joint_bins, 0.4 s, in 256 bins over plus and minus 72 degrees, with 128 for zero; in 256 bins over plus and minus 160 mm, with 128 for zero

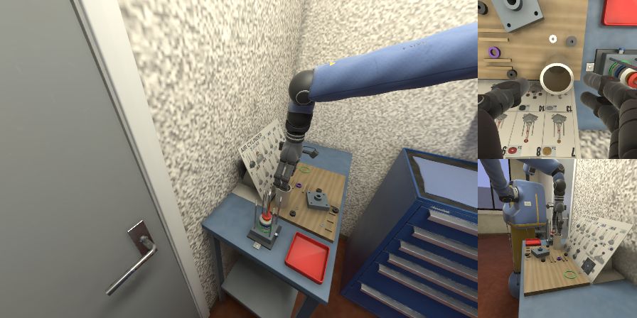R joints 123 25 -117 111 -68 22 17, 702 -68 168, 0 0 -100, -92 40 0, 74, tips 0 -51 177, 15 46 178, -15 46 178. Torso joints 634. Base. Camera 144 13 619, 81 17 -56, 20 -98 0

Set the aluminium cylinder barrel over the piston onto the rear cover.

124 127 127 128 129 124 128 128 128 129 128 128 128 128 128 128 128 128 128 128 128
